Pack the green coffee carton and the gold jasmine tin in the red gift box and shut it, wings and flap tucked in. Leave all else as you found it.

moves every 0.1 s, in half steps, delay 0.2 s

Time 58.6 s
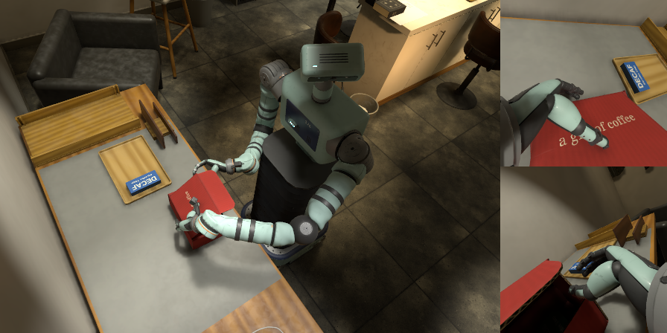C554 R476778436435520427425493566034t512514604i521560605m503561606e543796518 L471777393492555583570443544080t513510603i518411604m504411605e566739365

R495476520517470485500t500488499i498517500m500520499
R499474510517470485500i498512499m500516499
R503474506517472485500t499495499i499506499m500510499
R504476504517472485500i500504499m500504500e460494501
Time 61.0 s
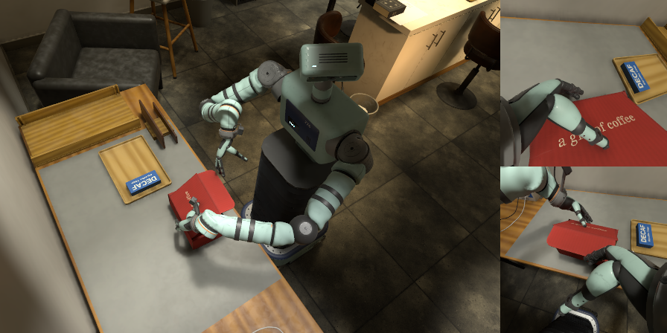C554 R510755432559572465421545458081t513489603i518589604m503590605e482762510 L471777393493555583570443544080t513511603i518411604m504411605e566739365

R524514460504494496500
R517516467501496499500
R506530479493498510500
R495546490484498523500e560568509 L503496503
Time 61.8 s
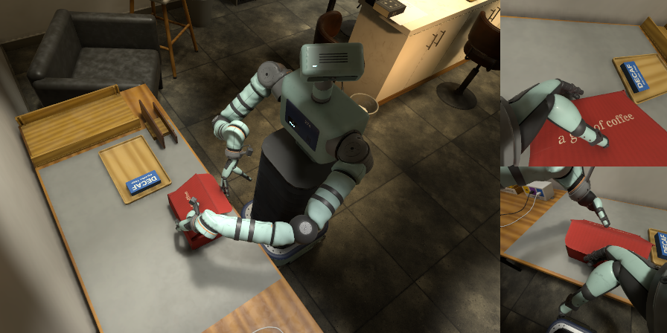C554 R515769418552578465419531450081t513489603i518589604m503587606e496774500 L471777393493554584569442543080t514510603i518411604m504410605e566739365

R486532492481500529500e530530539 Lt497500499
R484528491481500529500m500506498 L500496503500500497500
R480520489481502529500
R476512488482502527500m501507498 Lt497498500
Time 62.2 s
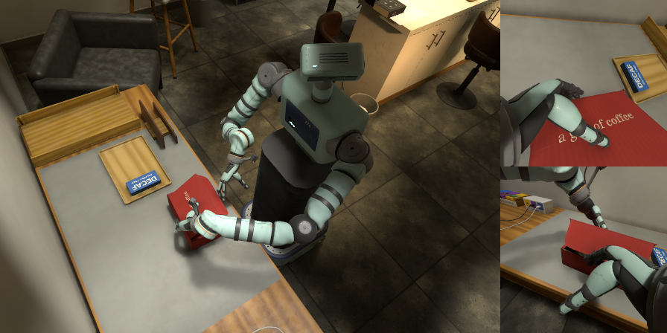C554 R512777416535582454415506447081t513490603i518589604m503587606e505783508 L471777393494554584569441543080t514510603i518411604m504410605e565739365

R475500485484500526500 Lt496497500m499502500
R477490487484500523500m501509498 L504500504t496496501
R487494493488500516500 L504502504497500506500t496495501
R497502500493500510500 L506502505493500510500t496494501
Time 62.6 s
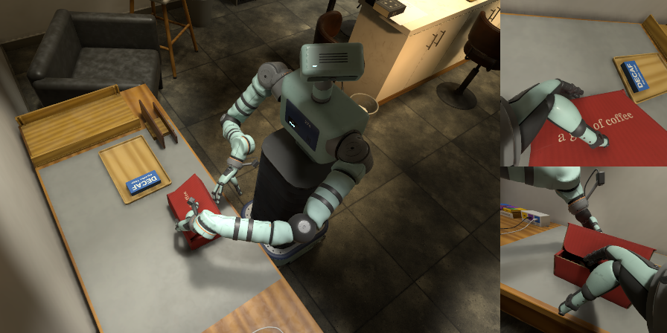C554 R506779413518581444416482448081t513490603i518589604m504589605e505784514 L471777393494554584568440543080t514510602i518411604m504409605e565738366

R503508503496500507500 L509504505489500514500t496494501m499503501
R507512504496500504500 L510506507488500519500t496495501
R507512507497500503500 L510508507486500520500m499504501
R506510505497500503500 L509508505486500520500
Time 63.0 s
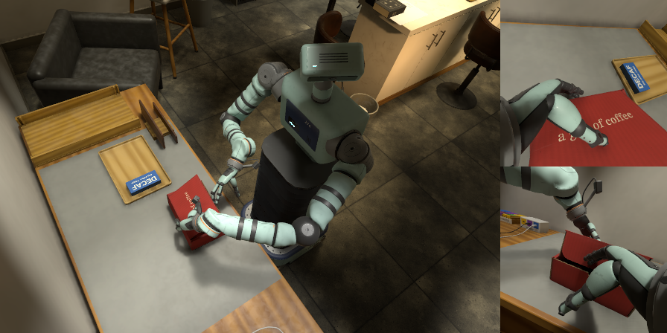C554 R506780413511579440418473449081t513490603i518589604m504590605e504784517 L472777394490557581573449545080t514508603i518411604m503409605e568739364

R503506503 L506506505492500514500t495497500
Rm499505499
hold
Lm500504500
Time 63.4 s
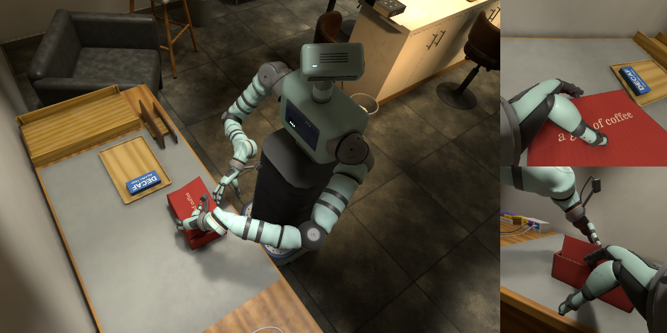C554 R507783413510578438419470449081t513490603i518589604m504590605e506785520 L473779394483561577578460549080t514508603i518411604m503409605e573742362

hold
Lm500505501
Lt494496500
Rm499504499
hold
hold
Rm500504500
hold
Lm499505501
hold
hold
hold
Rm500505498
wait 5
Lm500505501
hold
R500496503
R505488513501502499500 L502504504496502504500
R508478527 L500508506491504513500
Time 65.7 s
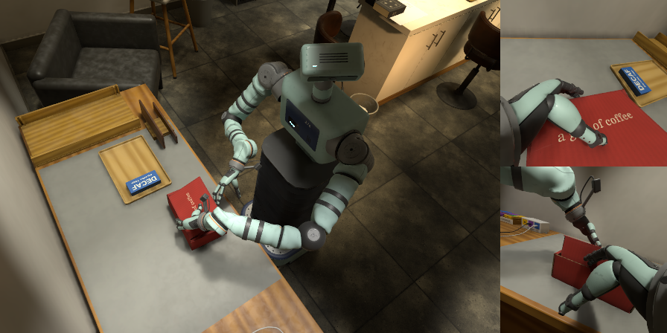C554 R507783413510578438419470449081t513490603i518589604m503590605e506785520 L472779394482561577578461549080t513507603i518411604m504410605e573743362

R498474542500504494500m500499500e495498526 L500510506489504517500
R481474559502506489500m500497501e488492539 L503510506488502519500
R460476566504508484500m500496501e486488550 L504512504489500517500
R446476572504512481500e481480559 L504512504489500517500t497497501m499501500
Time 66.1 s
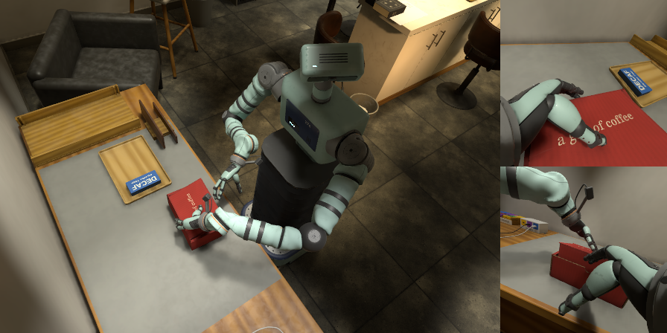C554 R507779419511578438417472451081t513490603i518589604m504594604e506785523 L472780394479563575582469549080t512507603i518411604m504413606e574745362

R439474574505512480500e475472564 L503512503491500516500
R437474576505512480500e474466566 L501508501492500514500t498498501m499500500
R439472571504512481500e474460566 L503506503492500514500
R440472567504510484500e474456563 L503506503492500512500t499497500m501497499
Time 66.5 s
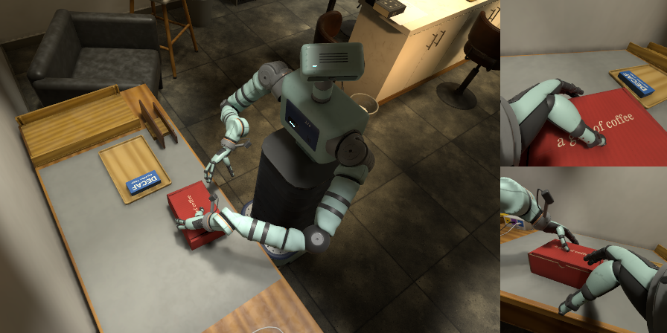C554 R496774434517578440411486457081t513490603i518589604m504590605e502781536 L472783394472566570585483551080t511507603i518411604m503414606e578749362

R449474554502508489500 L503504503495500509500
R464482538503506491500 L502504504496500507500
R479488522501504496500 Lm500499500
hold
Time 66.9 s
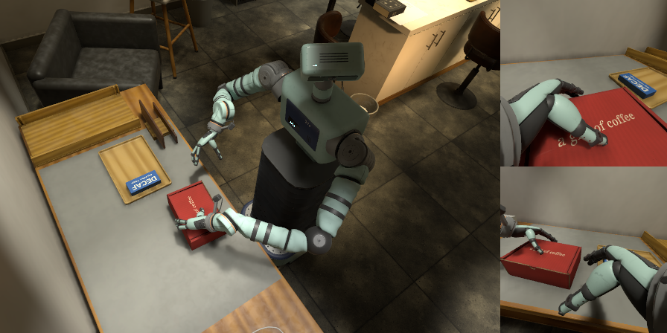C554 R484769449522577440407498463081t513490603i518589604m504590605e497772550 L473784394467567567586492551080t514507603i518411604m503412605e580751362

hold
R500498500500500500500
Lt495497500
hold
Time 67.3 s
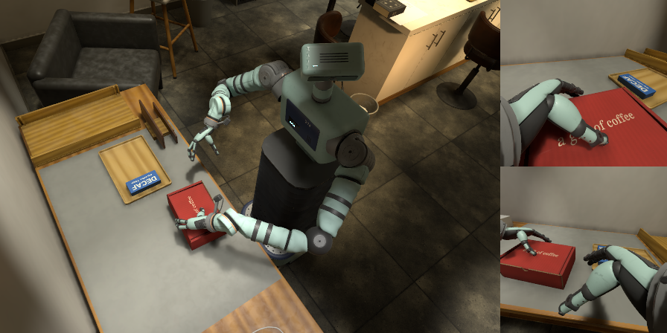C554 R481768452523577440406500465081t513490603i518589604m504590605e497770552 L473784394466566567586493551080t515508603i518411604m503410605e580752362

Lt494497500
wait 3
L505480491t494497500
L515454481496496502500t493497500
L533436468493490502500t499501501
R504496501 L555430456493486502500t503504501e553458462
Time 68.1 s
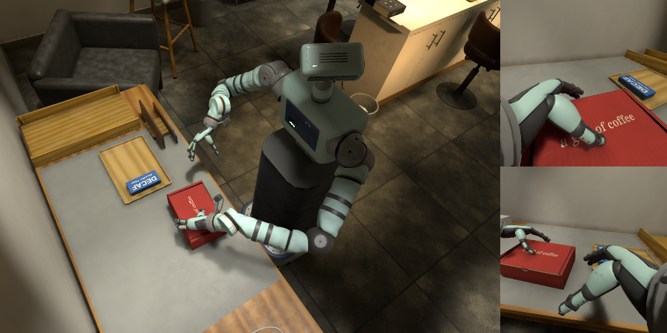C554 R481768452523577440406500465081t513490603i518589604m504590605e497770552 L473781393466567566586493551080t510505603i518411604m503411605e581751361

L569434450493484499500t504504501
L575440450491482497500t503503500
L575446450490480499500
L569450453493482499500
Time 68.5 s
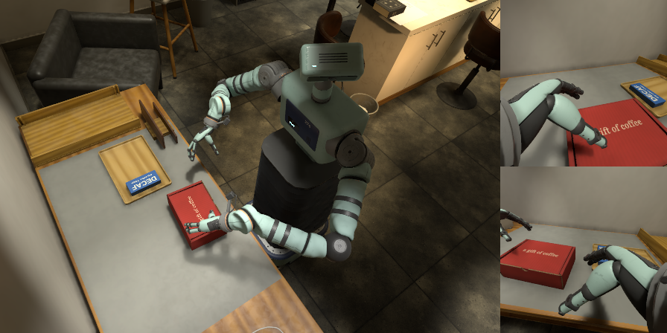C554 R481767452523577440407500465081t513490603i518589604m504590605e496770553 L485767383459570558579497561080t512509604i518411604m503411605e592742353

L554460463493486499500
L539472473496490499500
L521484487
L507494498
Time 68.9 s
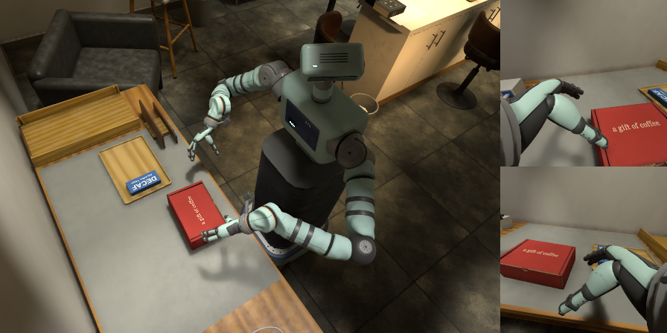C554 R481768452523577440406500465081t513490603i518589604m504590605e497770553 L498758373452574547571500571080t512510603i518411604m503411605e606734349

hold
hold
hold
hold
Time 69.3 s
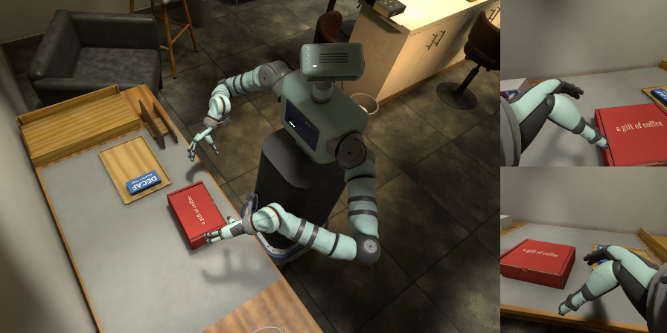C554 R481768452523577440406500465081t513490603i518589604m504590605e496770552 L499757372452574547570500572080t512510603i518411604m503411605e609732348

hold
hold
hold
hold
